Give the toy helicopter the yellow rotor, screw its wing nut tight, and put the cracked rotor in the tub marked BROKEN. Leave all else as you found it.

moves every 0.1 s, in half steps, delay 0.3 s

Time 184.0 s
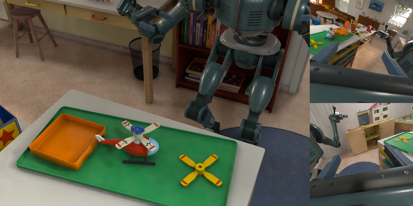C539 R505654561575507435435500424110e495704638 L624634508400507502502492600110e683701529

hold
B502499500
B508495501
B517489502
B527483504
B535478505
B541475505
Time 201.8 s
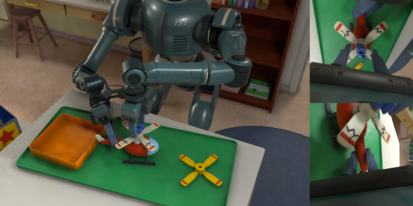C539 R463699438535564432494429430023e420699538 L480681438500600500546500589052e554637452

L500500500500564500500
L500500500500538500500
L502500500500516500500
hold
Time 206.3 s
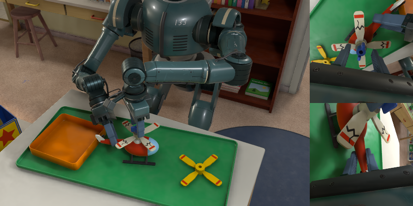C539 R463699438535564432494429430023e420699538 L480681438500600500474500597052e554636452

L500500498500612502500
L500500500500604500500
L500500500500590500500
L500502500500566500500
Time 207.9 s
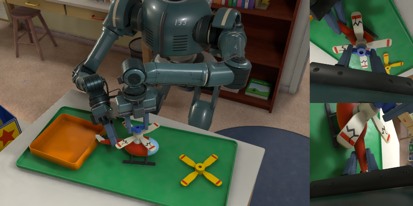C539 R463699438535564432494429430023e420699538 L480681438500600500596500527042e553639452

L500500500500416500500
L500498500500398500500
L500498500500390498500
L500498502502386498500
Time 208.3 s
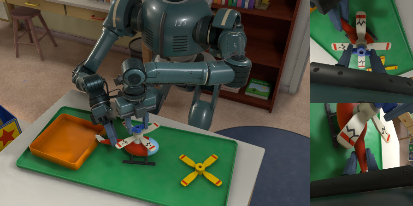C539 R463699438535564432494429430023e420699538 L480681438500600500589500546042e554638452

L500498502502386498500
L500500502502388498500
L500500502502386498500
L500500502502386498500
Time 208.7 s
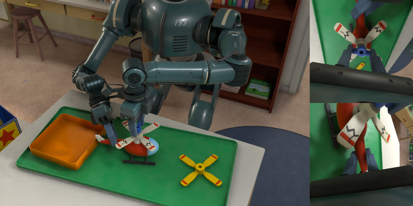C539 R463699438535564432494429430023e420699538 L480681438500600500530500595042e554637452

L500500502504388500500
L500498502504386500500
L500498502504386500500
L498500502504388500500
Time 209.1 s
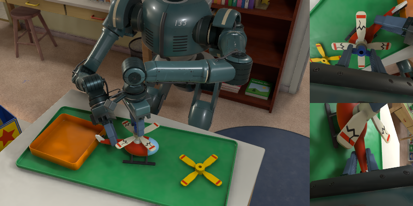C539 R463699438535564432494429430023e420699537 L480681438500600499450501587042e554636452

L498498502504396500500
L498498502504410502500
L498498502504436502500
L498500502504462502510
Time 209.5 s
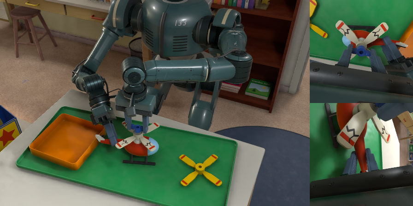C539 R463699438535565432494429430023e420699537 L480681438500600498402501522042e554634453

hold
L500500500502496502500
hold
L500500500500504500500
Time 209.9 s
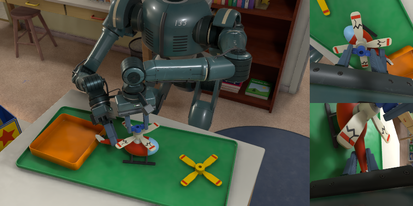C539 R463699438535565432494429430023e420699537 L480681438501600499404501473044e553634453

L500500500500528500500
L500500500500556500500
L500500500500582502500
L500500500500602502500e504498500
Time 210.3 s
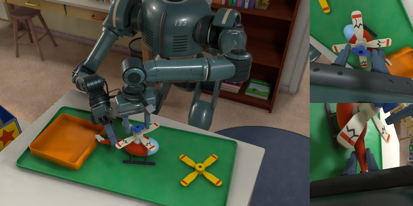C539 R463699438535564432494429430023e420699538 L480681438500600500404500472052e554634453

L502500500500612500500
L500500500498614500500
L500502500498614502500
L500500500500612502500
